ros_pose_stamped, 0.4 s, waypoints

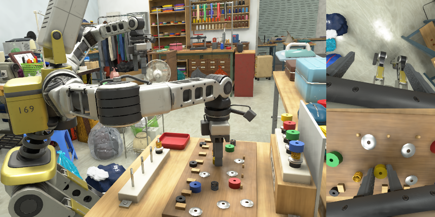R 419 -428 24, 0 0 -100, -44 -90 0, 27. L 404 199 212, 0 0 -100, 0 -100 0, 110. Base. Camera 32 -1014 377, 35 89 -27, 92 -38 -6
right_pose: {position: {x: 0.4189, y: -0.4282, z: 0.0240}, orientation: {x: 0.975, y: -0.224, z: 0.000, w: 0.002}}
right_gripper: {position: 0.0269}
left_pose: {position: {x: 0.4037, y: 0.1990, z: 0.2120}, orientation: {x: 1.000, y: 0.000, z: 0.000, w: 0.001}}
left_gripper: {position: 0.1100}
base: {forward: 0.0000, left: 0.0000, turn_left: 0.000}

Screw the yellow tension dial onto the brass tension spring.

right_pose: {position: {x: 0.4144, y: -0.4233, z: 0.0601}, orientation: {x: 0.980, y: -0.198, z: 0.001, w: 0.001}}
right_gripper: {position: 0.0004}
